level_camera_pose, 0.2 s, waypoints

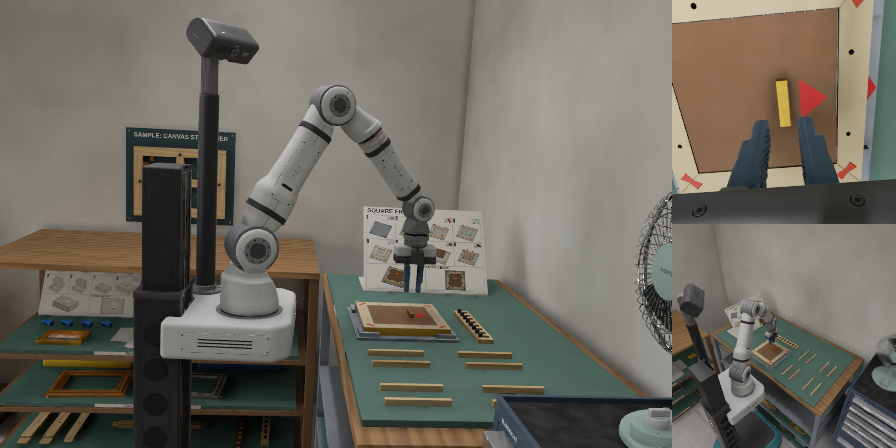R 235 444 1703, 0 100 1, 100 0 7, 21. Base. Camera 567, 1 16 99, 100 -5 0
R559611676500600501600500507021 B500500500

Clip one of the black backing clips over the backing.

R566614678500600501600500507024
